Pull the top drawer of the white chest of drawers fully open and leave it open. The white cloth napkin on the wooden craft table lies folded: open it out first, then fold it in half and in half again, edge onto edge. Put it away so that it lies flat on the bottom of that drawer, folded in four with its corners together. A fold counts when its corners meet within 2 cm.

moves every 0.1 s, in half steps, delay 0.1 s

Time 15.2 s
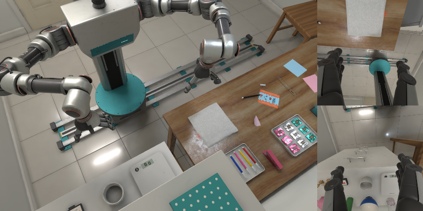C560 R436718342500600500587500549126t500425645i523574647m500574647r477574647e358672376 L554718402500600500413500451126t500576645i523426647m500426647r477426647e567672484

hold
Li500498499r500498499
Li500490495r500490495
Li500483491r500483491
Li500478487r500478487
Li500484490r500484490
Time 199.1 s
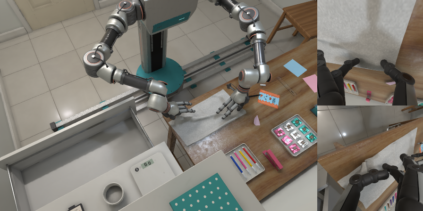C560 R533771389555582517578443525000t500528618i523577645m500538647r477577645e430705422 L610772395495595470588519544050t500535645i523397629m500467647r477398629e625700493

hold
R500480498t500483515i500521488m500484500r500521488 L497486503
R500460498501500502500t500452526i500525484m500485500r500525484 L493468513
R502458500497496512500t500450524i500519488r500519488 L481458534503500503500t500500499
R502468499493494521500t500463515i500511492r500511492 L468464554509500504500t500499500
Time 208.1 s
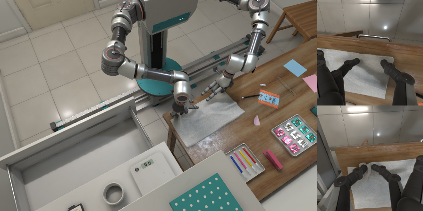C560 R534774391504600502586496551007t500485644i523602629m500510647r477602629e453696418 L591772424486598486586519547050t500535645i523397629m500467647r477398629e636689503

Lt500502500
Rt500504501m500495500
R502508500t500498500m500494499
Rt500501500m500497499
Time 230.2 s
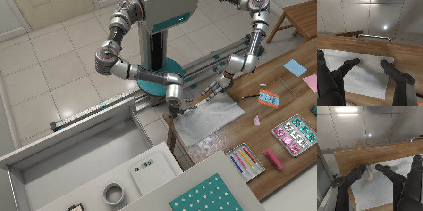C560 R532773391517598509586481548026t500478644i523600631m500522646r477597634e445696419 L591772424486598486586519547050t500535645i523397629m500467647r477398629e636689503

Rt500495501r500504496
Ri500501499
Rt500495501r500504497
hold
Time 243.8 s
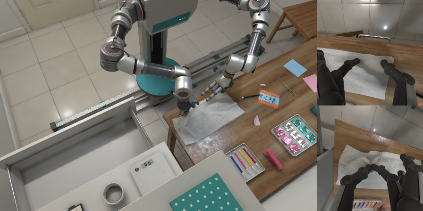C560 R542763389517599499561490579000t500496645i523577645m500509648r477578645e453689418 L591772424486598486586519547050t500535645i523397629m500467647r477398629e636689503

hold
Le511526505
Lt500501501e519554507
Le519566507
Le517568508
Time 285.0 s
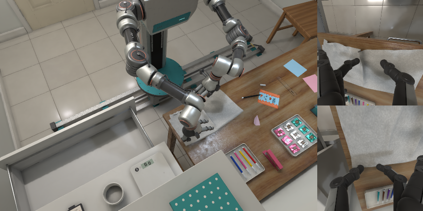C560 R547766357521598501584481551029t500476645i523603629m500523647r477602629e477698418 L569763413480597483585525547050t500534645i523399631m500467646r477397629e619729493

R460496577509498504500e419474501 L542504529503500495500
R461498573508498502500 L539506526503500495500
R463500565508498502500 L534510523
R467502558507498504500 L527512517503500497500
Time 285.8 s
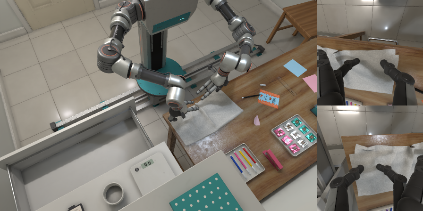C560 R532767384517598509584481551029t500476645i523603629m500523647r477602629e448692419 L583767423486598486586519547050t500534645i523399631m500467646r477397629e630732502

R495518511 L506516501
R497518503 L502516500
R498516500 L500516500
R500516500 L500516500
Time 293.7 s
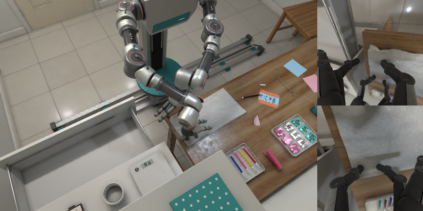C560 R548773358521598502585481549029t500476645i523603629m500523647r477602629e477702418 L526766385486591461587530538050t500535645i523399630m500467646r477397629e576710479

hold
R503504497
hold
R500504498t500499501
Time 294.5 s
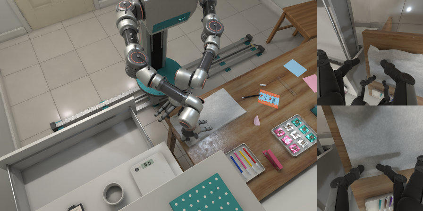C560 R548773357521598502585481549028t500477645i523603629m500523647r477602629e479702419 L526766385486591461587530538050t500535645i523399630m500467646r477397629e576710479

Rt500497501
R501506496
hold
R501504496t500496501
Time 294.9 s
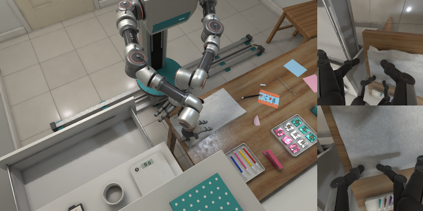C560 R548773357521598502585481549028t500477645i523603629m500523647r477602629e479702418 L526766385486591461587530538050t500535645i523399630m500467646r477397629e576710479

hold
R501506496
R501506496t500496501
hold
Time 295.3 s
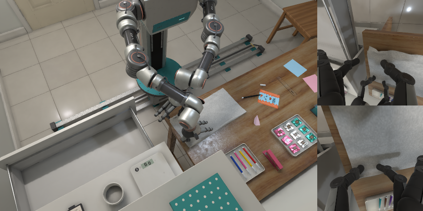C560 R549773356521598502585481549029t500476645i523603629m500523647r477602629e480703419 L526766385486591461587530538050t500535645i523399630m500467646r477397629e576710479

R501506496t500496501
hold
R501506496
R501506496498498500500t500496501
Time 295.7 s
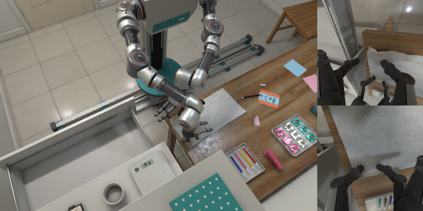C560 R549773356521598502585481549029t500476645i523603629m500523647r477602629e481703419 L526766385486591461587530538050t500535645i523399630m500467646r477397629e576710479

R501506496
R499506496
hold
Rt500496502
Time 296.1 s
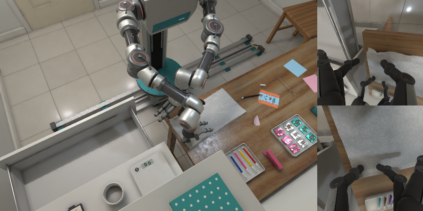C560 R549773355521598501584481550029t500476645i523603629m500523647r477602629e481703419 L526766385486591461587530538050t500535645i523399630m500467646r477397629e576710479

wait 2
L497502497497502505500
L491504496495504513500
L489504495492504515500
Rt500495501 L489502495492504515500
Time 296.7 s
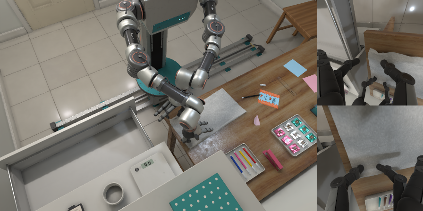C560 R549772355521598501584481550029t500476645i523603629m500523647r477602629e481703419 L524766385481589459586535536050t500535645i523399630m500467646r477397629e578712480

L489502495492506515500
L491504496492506515500
Rt500495500 L491504496495504511500
L493504496496502509500
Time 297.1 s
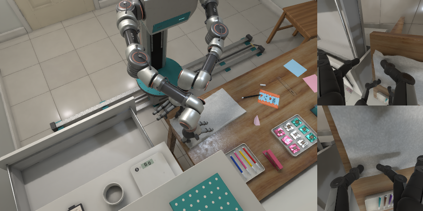C560 R549772355521598501584481550030t500475645i523603629m500523647r477602629e481703419 L522766384470584454583546531050t500535645i523399630m500467646r477397629e584716480

Rt500496500 L494512499
L494520501
Rt500496501 L493522502
L494520501
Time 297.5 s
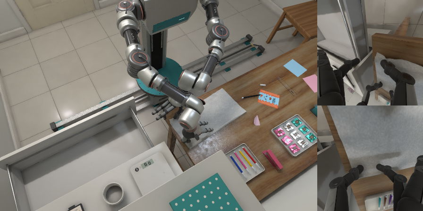C560 R549773355521598501584481550030t500475644i523603629m500523647r477602629e481703419 L520768384467582453582550529050t500535645i523399630m500467646r477397629e585718481

hold
L498508500
Lt500502501
Rt500497502
Lt500503501
Lt500504501
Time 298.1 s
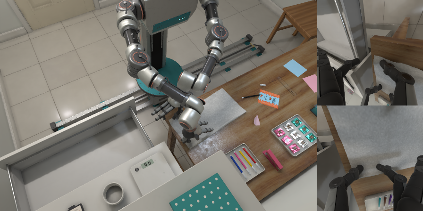C560 R549772355522598501584481550030t500475645i523603629m500523647r477602629e481703419 L520770384467582453582550529048t500533644i523399630m500467646r477397629e584719481

hold
Rt500497501 L499506496
L499506494t500505502
L502506492
Rt500498501 L502506490t500505502
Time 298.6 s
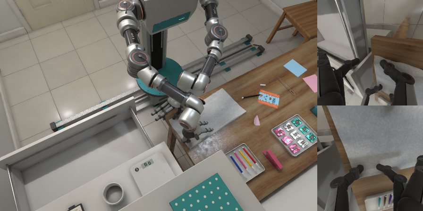C560 R549772355522598500584481550030t500475645i523603629m500523647r477602629e481703419 L520770384467582453582550529049t500533645i523399630m500467646r477397629e584719481

L502506490
Rt500498500 L504508491t500506501
L504508493
hold
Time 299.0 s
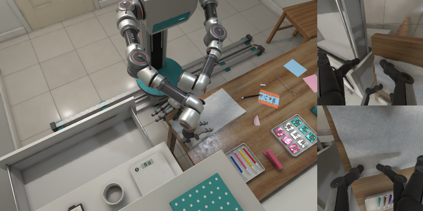C560 R549772355522598500584481550029t500475645i523603629m500523647r477602629e481703419 L520770382467582453582550529049t500533645i523399630m500467646r477397629e582719481

Lt500507500
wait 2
R501506494500500498500 Lt500508501
R502506490499500498500
R503506488 Lt500508501
R503506488496500499500e506498501
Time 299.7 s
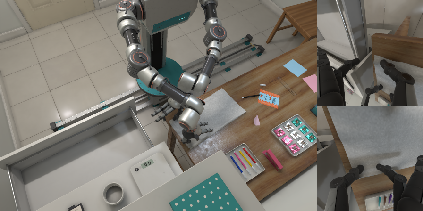C560 R549772355522597500584481550029t500475645i523603629m500523647r477602629e482703419 L520770382467582453582550529049t500533645i523399630m500467646r477397629e582719481

R505506489497500497500t500497501e504496501 Lt500508501
R505506489497500497500 Lt500509501
R505506489497500497500
R503506488
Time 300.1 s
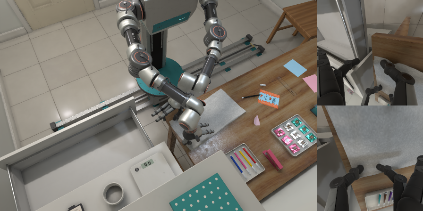C560 R550772352524597497584481551030t500475645i523603629m500523647r477602629e483703419 L520770382467582453582550529050t500534645i523399630m500467646r477397629e582719481

R502506492498500500500
hold
Lt500509501
Rt500498501
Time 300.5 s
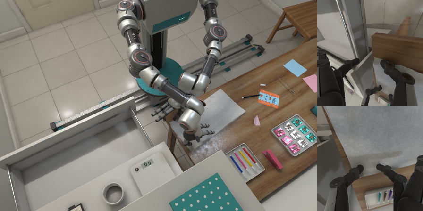C560 R551772351524597496584481551030t500475645i523603629m500523647r477602629e483703419 L520770382467582453582550529050t500534645i523399630m500467646r477397629e582719481

R501502496t500495501m500503500 L502504499
R500486498t500488501m500509500 L511488499
R502466499500500500500t500485500m500510500 L523470499503500497500
R504456501495502505500t500491500 L540470497504498491500t500501500
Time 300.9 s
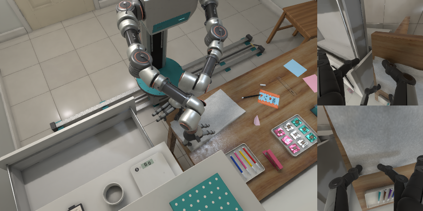C560 R551771351524597496584481551040t500469646i523603629m500527647r477602629e483703419 L522768382467582453582549529056t500540646i523399630m500467646r477397629e583719481

R507460504489504512500t500498499 L555482495507494487500t500495499
R510474502486504515500 L557500494508494485500t500493499
R512486501486502515500 L548510496507496487500
R510494500488504514500 L533518500
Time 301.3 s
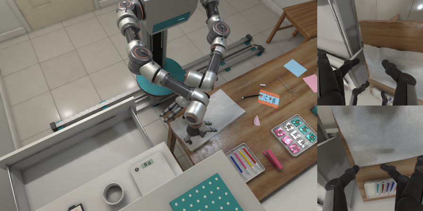C560 R552763351516598487586493550051t500464645i523603629m500533647r477602629e483697420 L533765381477587457585540534053t500537645i523399630m500467646r477397629e585714480

R508494502489504512500 L519520505
R506496501491502510500 L511518505500500498500
R506498501494502509500e515488508 L504516501
L500516500
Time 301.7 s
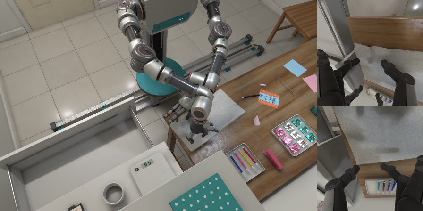C560 R554762351507598480588504548050t500465645i523603629m500533647r477602629e486695421 L537769382479588458586538535051t500535645i523399630m500467646r477397629e587715481

L500514500
L500508500
R500500500
L496506507t500501501
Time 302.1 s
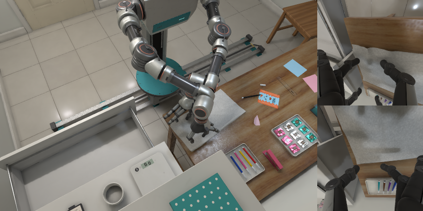C560 R554762351506598479588505548050t500465645i523603629m500533647r477602629e488694421 L537771382479588458586537535049t500534644i523399630m500467646r477397629e587716481

L494506515
L493506519t500502501
L493504521t500504501
L493504521
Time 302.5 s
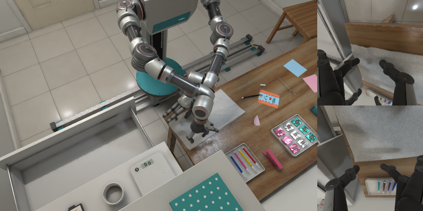C560 R554762351506598479588505548050t500465645i523603629m500533647r477602629e488694421 L536771385479588457586537535047t500532644i523399630m500467646r477397629e590716481

L493506521t500506501
L497506514
hold
Lt500507502
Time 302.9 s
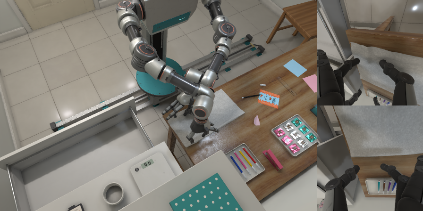C560 R554762351506598479588505548050t500465645i523603629m500533647r477602629e488694421 L535771389479588458586537535047t500532644i523399630m500467646r477397629e594715482

Lt500508502
hold
L500506500t500509501e500484498
Lt500509501e499472496
Lt500509501e500468498
Lt500509501e499466498
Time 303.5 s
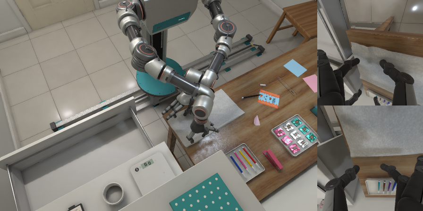C560 R554762351506598479588505548050t500465645i523603629m500533647r477602629e488694421 L535771389479588458586537535048t500533645i523399630m500467646r477397629e594712481

Lt500509501e495462497
Lt500510501e494462499
L506492501
L513470505t500510501
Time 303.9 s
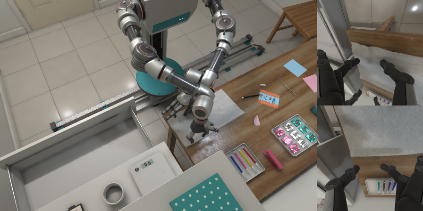C560 R554762351506598479588505548050t500465645i523603629m500533647r477602629e488694421 L535771389479588458586537535049t500533645i523399630m500467646r477397629e592703481

L534458514502498499500t500503500
L560462525503498495500t500496499
L580474534506498491500t500493499
L590484537509496488500
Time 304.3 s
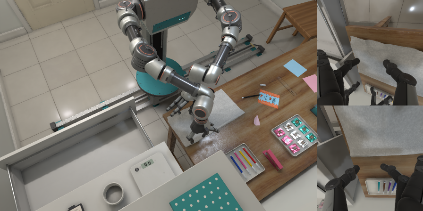C560 R554762351506598479588505548050t500465645i523603629m500533647r477602629e488693421 L542764392481589458586535536057t500541646i523399630m500467646r477397629e600696483

L594490538510496486500
L596492538510496486500
L596494536512494486500
L597496532512494486500
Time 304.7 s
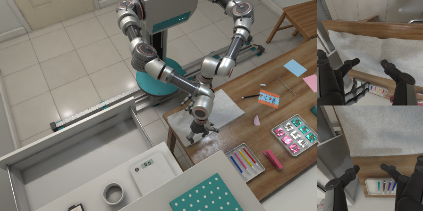C560 R554762351506598479588505548050t500465645i523603629m500533647r477602629e488693421 L562761400491593463588525541051t500535645i523399630m500467646r477397629e613688489

L599498516510496484500
L600502496510496484500
L592506471512494486500
L580510452510494486500
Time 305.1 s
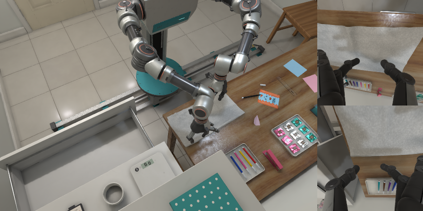C560 R554762351506598479588505548050t500465645i523603629m500533647r477602629e488693421 L584760404502595470588512545051t500535645i523399630m500467646r477397629e621686493

L569512445507496487500
L557510446507496489500
L549508450505498489500
L542508457502498490500
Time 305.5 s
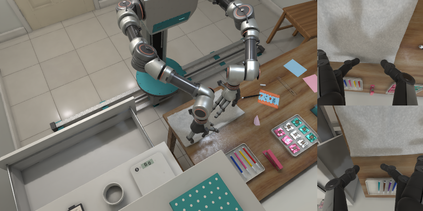C560 R554762351506598479588505548050t500465645i523603629m500533647r477602629e488693421 L600762394511597478587502549051t500535645i523399630m500467646r477397629e612694487

L529508468502498492500
L517506482
L512510493503498497500
Re500500500 L515510498e463540493
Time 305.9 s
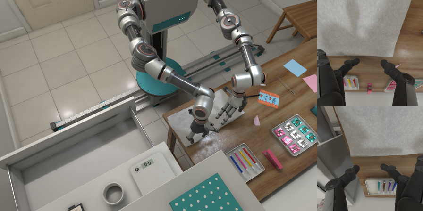C560 R554762351506598479588505548050t500465645i523603629m500533647r477602629e488693421 L608764388515597480587496550051t500535645i523399630m500467646r477397629e599703482

Re500500500 L506500491499500498500e480536497
Re500500500 L500492490e494522501
Re498500500 L495496495e500512500
Le506504499
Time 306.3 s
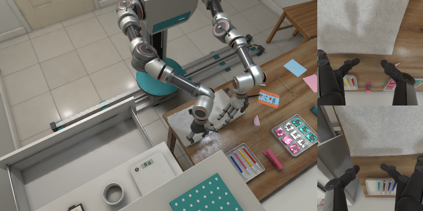C560 R554762351506598479588505548050t500465645i523603629m500533647r477602629e488693421 L609764386517597481586495550051t500535645i523399630m500467646r477397629e593710481

L500500498500500500500
hold
R500506502 L508508502500498498500e514490501
R497520503 L508520502497498497500e546456507
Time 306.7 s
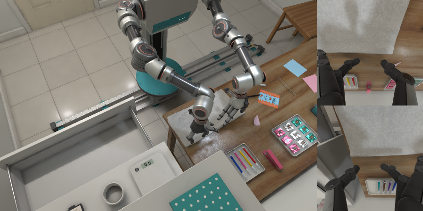C560 R554762351506598479588505548050t500465645i523603629m500533647r477602629e488694421 L609764386517597480586495550051t500535645i523399630m500467646r477397629e593710481

R497532505500498498500e487512495 L504524501488502497500e570440517
R497534505 L505522505488502499500
R497528505500500498500 L500512502485504501500
R497528503 L499520504492502500500
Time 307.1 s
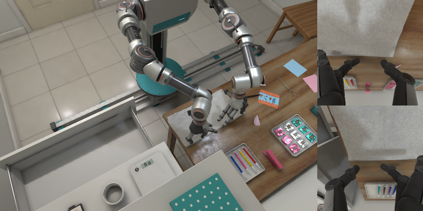C560 R553767352507598479587504548050t500465645i523603629m500533647r477602629e486696420 L611768387519595475586496550051t500535645i523398630m500467646r477397629e604701484

R501520496 L500518500496500499500
R503518495 L501518496
R504516493 L503516495498500500500e499522498
R504516493 L503514497e504518501
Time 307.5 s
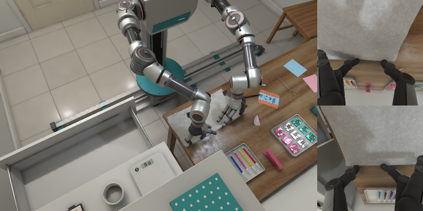C560 R553772352507598479588504548050t500465645i523603629m500533647r477602629e486699420 L611772387519594471587498550051t500535645i523398630m500467646r477397629e607700485

R503516495498500500500 L503512497499500498500e502514499
R501512496
Rm500502501
Lm500500501
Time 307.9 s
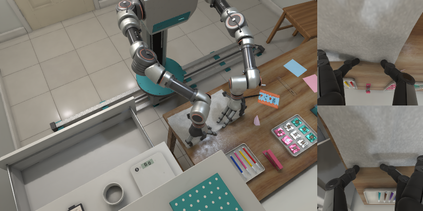C560 R554774351508597479588503548049t500465645i523603629m500532646r477602629e488701421 L611774386520593469587498550051t500535645i523398630m500467646r477397629e608703485

L502508499
Rm500502502
hold
R500508498m500503502 L502504499t500497500i500499499m500502501
R500490500 L500486500t500493499m500510499r500501501
R498470501 L495466503t500478494i500502502m500533489r500505504
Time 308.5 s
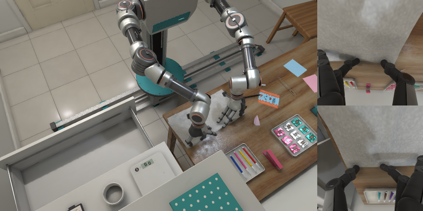C560 R554773351508597479587503548049t500465645i523603629m500532646r477602629e487701421 L611774386520593469587498550050t500535645i523399630m500467646r477397629e608703485

R491446504502500500500m500501500 L474456512503500503500t500465486i500505504m500549474r500506505
R484434508504500501500m500499499e482458500 L449458524507500506500t500503501i500498498m500493502r500499499
R477438509506500501500e479458501 L429472528509500506500
R478458507506500501500 L437490522509500506500
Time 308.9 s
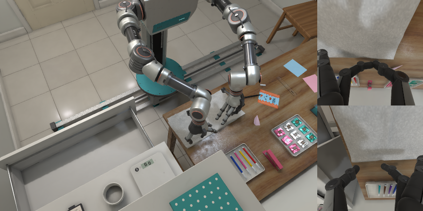C560 R552764352508598480587503548051t500465645i523603629m500534647r477602629e484694420 L605766389518594471587498550000t500514639i523402633m500500635r477402633e609696486

R489482503 L469498509
R498496500502500500500 L493500502
hold
hold
